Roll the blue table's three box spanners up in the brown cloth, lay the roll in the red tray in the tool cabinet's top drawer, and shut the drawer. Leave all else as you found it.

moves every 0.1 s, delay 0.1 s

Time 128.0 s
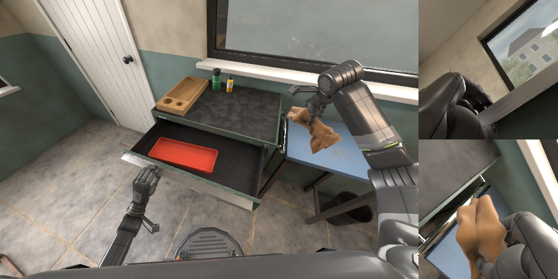C549 R596597359523595477526517595011t518537623i520572625m504554629r488562621l472574609e614583287 L446635323537511592496599490014t515466623i520437626m503437625r488437621l473439609e422628207 E497549

R442498494499493500500r500499500l501499500e493489515
R443498494499493500500r500499500l500499500e492484517
R442499494500492500500e490482519
R442499493500492500500r500499500e487482521
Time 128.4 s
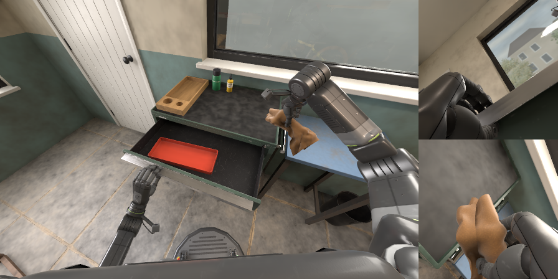C549 R573598357526594479516517597010t518537623i520572625m504554629r488561621l472572609e610577294 L446635323537511592496599490013t515465623i520437626m503437625r488437621l473439609e423628207 E497549

R442499493499493500500l500499500e482481524
R442498493499493500500r500499500e479479525
R443499494499493500500r500499500e476477525
R443499494500493500500l500499500e473475525
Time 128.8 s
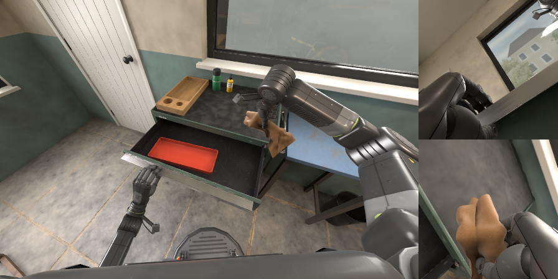C549 R552598355528594481506518598010t518537623i520572625m504554629r488560621l472572609e604571302 L447635323537511592496599490013t515466623i520437626m503437625r488437621l473439609e423628207 E497549

R443498494500493500500t498509497i500499500m501488494e470473524
R443498493499493500500t498504498i501501500m501490494e466471523
R443499493499493500500t498502499i501502500m501490495e463472521
R443501494500493500500t498504499e458484519 Lt502477491m501507498r500502500l501503499
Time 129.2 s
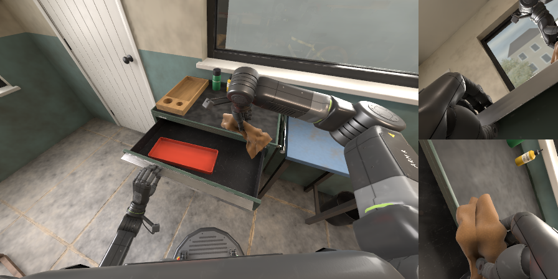C549 R528598352530594483497518598011t518536623i521572625m504554629r488559621l472571609e592560312 L447635323537511592496599490013t515465623i520437626m503437625r488437621l473439609e423628206 E497549

R443503495500493500500t498506498e455495516
R444507497500493500500t498508498i500499500m500490495l500499500e453502513
R445512500500494500500t498509497i500498500e452504510
R447517502500494500500t499509497r500499500
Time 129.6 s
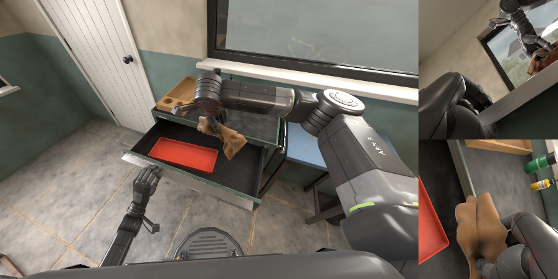C549 R502602351532594486486519597012t518536623i521573625m503553628r488559621l472570609e567557321 L447635323537511592496599490014t515466623i520437626m504437625r487437621l473439609e423628207 E497549

R449519505500495500500t499510497i500497500m502489495l501499500 Lr500503499l500501500
R451523507500496501500t499511496m502489494
R452526508501496501500t499512496i500497500r500499500
R456526508501496500500
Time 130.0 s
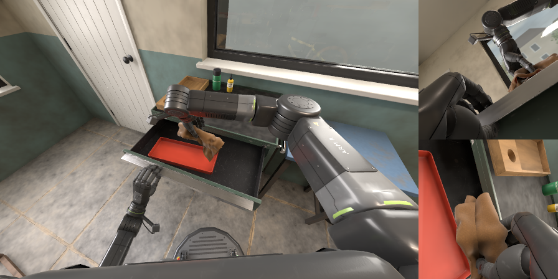C549 R483610353533594488480520596010t518537623i521572625m503553629r488558621l473569609e553560321 L447635323537511592496599490014t515466623i520437626m504437625r487437621l473439609e423628206 E497549

R460524507501496500500
R469517506501497501500r500499500e469506493
R480511504e478502495
R491504503i500497499
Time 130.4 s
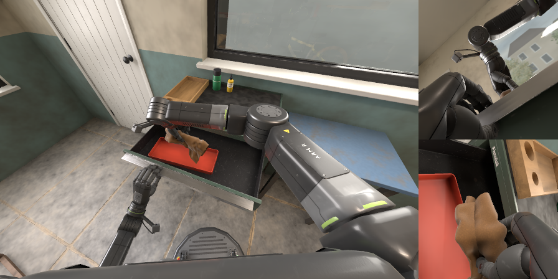C549 R468620356534594490476519595009t518538623i521571625m503553629r488557621l473569609e536565318 L447635323537511592496599490014t515466623i520437626m504437625r487437621l473439609e424628206 E497549

R498501501r500499500
Ri500498499
Rt498505498i500501500m501490495
Rt497501500i500504501m501491496
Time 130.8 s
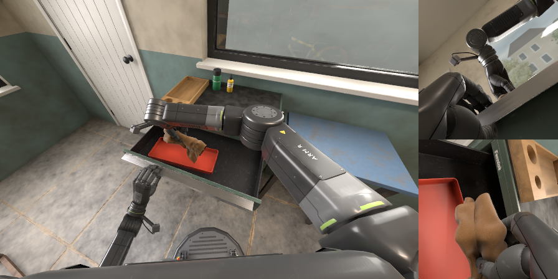C549 R466621357533594490476518595009t518538623i521571624m503553629r488557621l473569609e533565318 L447635323537511592496599490014t515466623i520437626m504437625r487437621l473439609e423628206 E497549

hold
R502498500t498503499i500501501
Rt498506498i500499500m502491496
R502499499t498508497m502491495
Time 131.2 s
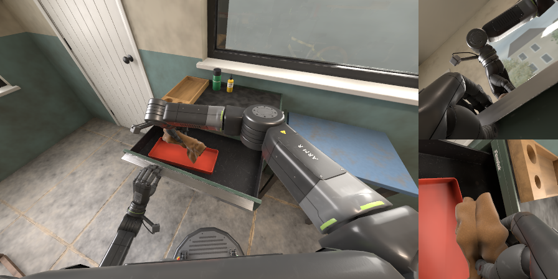C549 R466621357533594490476518595013t518535624i521574625m503552628r488556621l473569609e533565318 L447635323537511592496599490014t515466623i520437626m504437625r487437621l473439609e423628206 E497549

Rt498508497i500498499
Rt498509497m500490495
R501498500t499510497i500497500r500499500
Rt499511496i500497500m501489494
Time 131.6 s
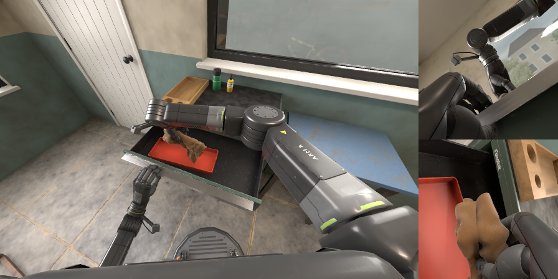C549 R467621357533594490476518595011t518536623i521572625m503553629r488556621l473569609e534565318 L447635323537511592496599490014t515466623i520437626m504437625r487437621l473439609e423628206 E497549

Rt499512496
Ri500497499r500499500
hold
hold
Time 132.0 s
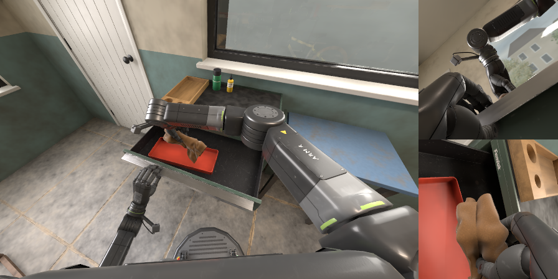C549 R467621357533594490476518595010t518537623i521571624m504553629r488556621l473569609e534565318 L447635323537511592496599490014t515466623i520437626m504437625r487437621l473439609e423628206 E497549

Rr500499499
hold
hold
hold
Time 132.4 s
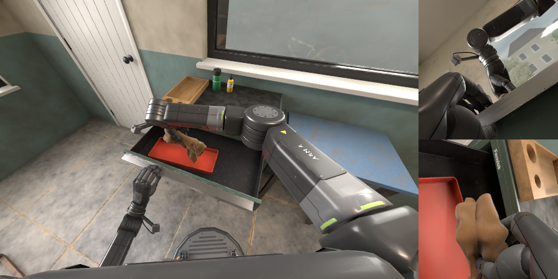C549 R467621357533594490476518595009t518537623i521570624m504553629r488555621l473569609e534565318 L447635323537511592496599490014t515466623i520437626m504437625r487437621l473439609e423628206 E497549

R501503501
R501509503
R501515505
R500517505
R500517502
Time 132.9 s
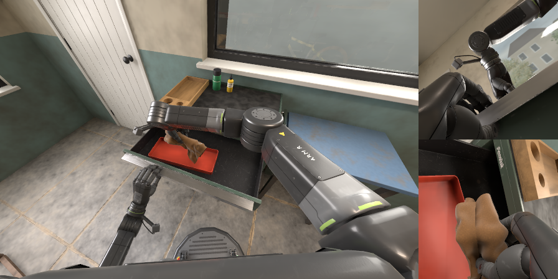C549 R467626359533594490476519595009t518537623i521570624m504553629r488555621l473569609e533568317 L447635323537511592496599490014t515466623i520437626m504437625r487437621l473439609e423628206 E497549

R499517498
R499517495
R498516492
R498515491
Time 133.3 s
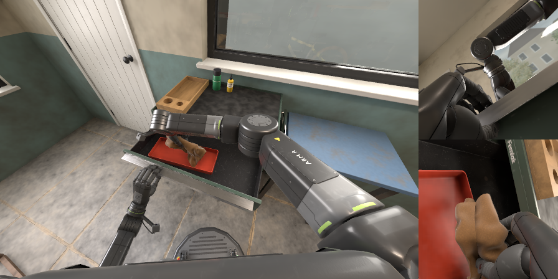C549 R466634358533594490476519595009t518537623i521570624m504553629r488555621l473569609e532573316 L447635323537511592496599490014t515466623i520437626m504437625r487437621l473439609e423628206 E497549

R497514490
R498513490e498513496
R498509491e499513496
R499506493
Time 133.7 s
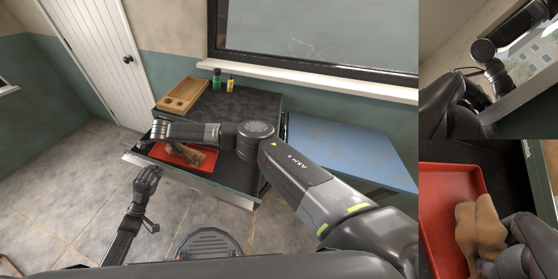C549 R465639354533594490476518595009t518537623i521570624m504553629r488555621l473569609e531576315 L447635323537511592496599490014t515466623i520437626m504437625r487437621l473439609e423628206 E497549

R499503495
R500502497
Lt503477491r501504499l500503499
hold
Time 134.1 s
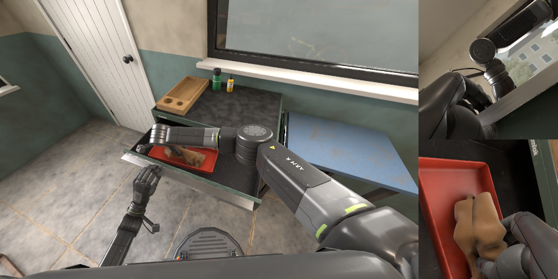C549 R464641352533594490476518595007t518539623i521570624m504552628r488555621l473569609e531579314 L447635323537511592496599490014t515466623i520437626m504437625r487437621l473439609e423628206 E497549

hold
hold
R501500500t498506497i500501500m500494496r500503501l500501501
R500501501t497490501i500508501m499512500r500510502l500507501
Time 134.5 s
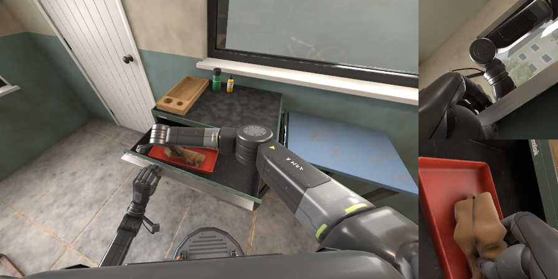C549 R464642352533594490476518595007t518539623i521570624m504552628r488556621l473570609e531579314 L447635323537511592496599490014t516466623i520437626m504437625r488437621l473439609e423628206 E497549

Rt497472502i500516501m500529499r500529502l500517500
R500500501t498467502i500517501m501532500r500525501l500519499
R501500501m501521497r500521499l501511499
Rm500512498
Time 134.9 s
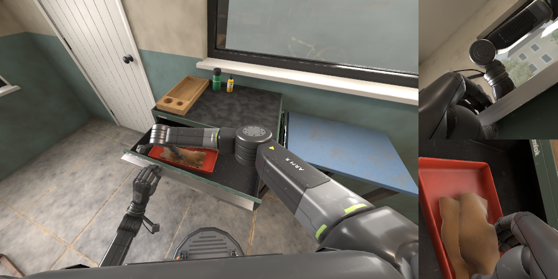C549 R464642353533594490475518595063t515508625i521588625m504584626r487585623l472590609e530579314 L447635323537511592496599490014t516466623i520437626m504437625r488437621l473439609e423628207 E497549

R501498501l500502499
R501497501m500503500
R501496500
R501494500
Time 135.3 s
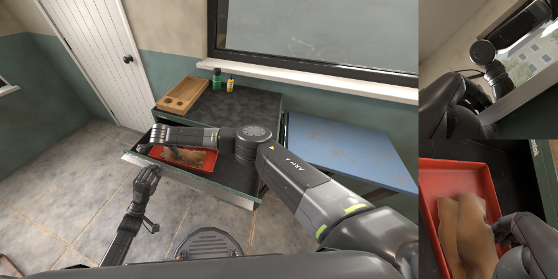C549 R464642353533594490476518595070t515504624i521589625m504589625r487589622l473588609e530579314 L447635323537511592496599490014t516466623i520437626m504437625r488437621l473439609e423628207 E497549

R500487500 Lt502477491l501502500
R498479500
R496465500
R497453500
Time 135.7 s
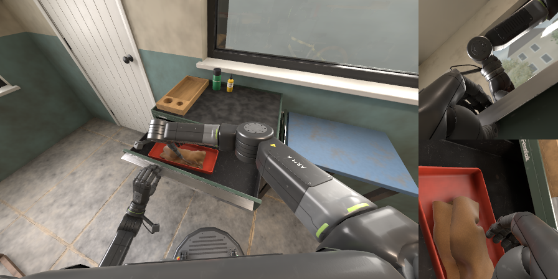C549 R463633353533594490476518595070t515504624i521589625m504589625r487589622l473588609e530575315 L447635323537511592496599490014t516466623i521437626m504437625r488437621l473439609e423628206 E497549

R507450495501503503500
R521455489503507506500e530475513
R536466482504510508500e545477514
R546477477504512509500e553489510
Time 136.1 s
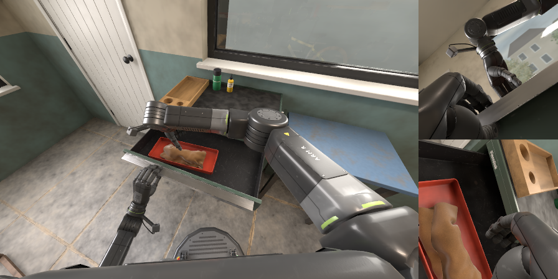C549 R470615349525596492482512598070t515504624i521589625m504589625r487589622l473588609e542565320 L447635323537511592496599490014t516466623i521437626m504437625r488437621l473439609e423628207 E497549

R550486474504514510500e555503504
R550486475505514510500e554496501
R550487475505514510500e552489498
R548488475504513509500e550481496
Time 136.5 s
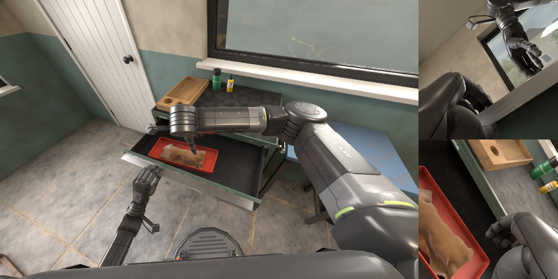C549 R490608339509600497500503600070t515504624i521589625m504589625r487589622l473588609e564563321 L447635323537511592496599490014t516466623i521437626m504437625r488437621l473439609e423628207 E497549

R540490478503511508500e540484494
R529493484502508505500e530487495
R516497492500504502500e515491497
hold
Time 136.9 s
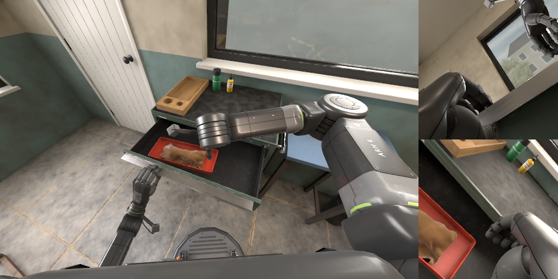C549 R502605332500600500512500599070t515504624i521589625m504589625r487589622l473588609e577557319 L447634323537511592496599490014t516466623i520437626m504437625r488437621l473439609e423628207 E497549

hold
R500499500500500500500
hold
hold
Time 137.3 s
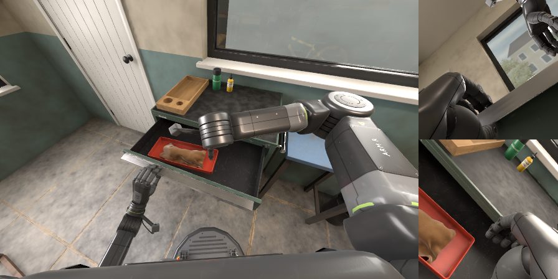C549 R502605332500600500512500599070t515504624i521589625m504589625r487589622l473588609e578557318 L447634323537511592496599490014t516466623i521437626m504437625r488437621l473439609e423628206 E497549

R500500500
hold
R499501500
hold
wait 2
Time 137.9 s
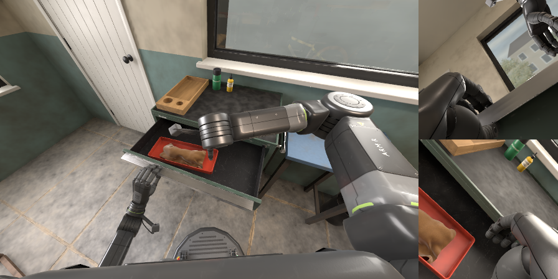C549 R502605332500600500512500599070t515504624i521589625m504589625r487589622l473588609e577557319 L447634323537511592496599490014t516466623i521437626m504437625r488437621l473439609e423628206 E497549

L501500504
L504500511
L510500526
R500500502 L516500540
L519500549t501480492i500514495r500504499
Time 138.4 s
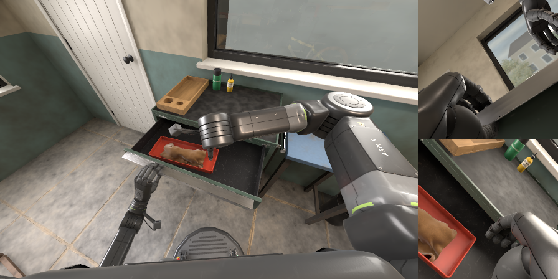C549 R502605332500600500512500599070t515504624i521589625m504589625r487589622l473588609e578557320 L448634328537510592496599491011t516464622i520438625m504438625r488438621l473440609e424629211 E497549

L519500549
L519500547
L518500546
L518500546
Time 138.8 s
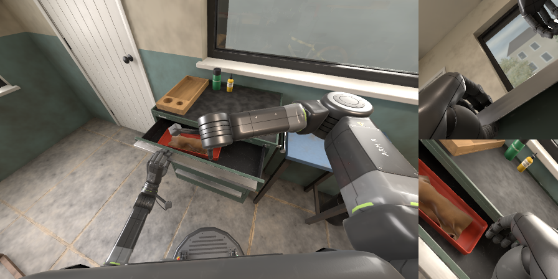C549 R502605332500600500512500599070t515504624i521589625m504589625r487589622l473588609e577557319 L455634345537510592496599491011t516464622i521438625m504438625r488438621l474440609e428633227 E497549

L518500546
L518500547
L518500547
L519500547
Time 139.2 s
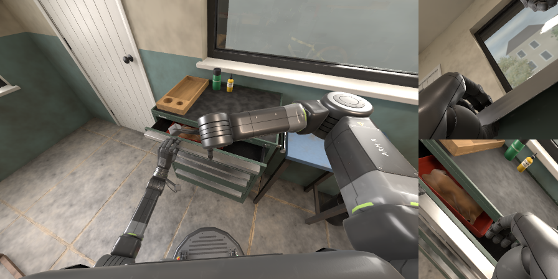C549 R502605332500600500512500599070t515504624i521589625m504589625r487589622l473588609e577557319 L463634363537510592496600491011t516464622i521438625m504438625r488438621l474440609e433634245 E497549

L518500545
L514500536
L510500526
L507500517
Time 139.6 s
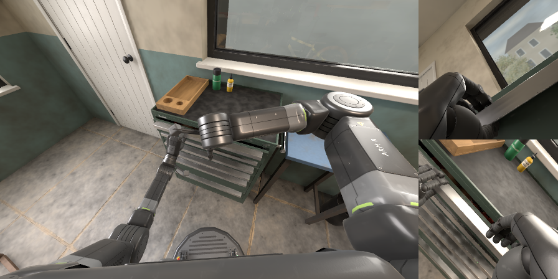C549 R502605332500600500512500599070t515504624i521589625m504589625r487589622l473588609e577557318 L469634380537510592496600491011t516464622i521438625m504438625r488438621l474440609e439630262 E497549

L505500511
L502500505
hold
hold
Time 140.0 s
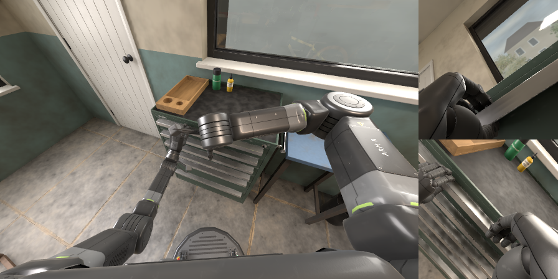C549 R502605332500600500512500599070t515504624i521589625m504589625r487589622l473588609e577557318 L471634384537510592496599491011t516464622i521438625m504438625r488438621l474440609e441628268 E497549

hold
hold
hold
Lt500480493r501505498l499502499
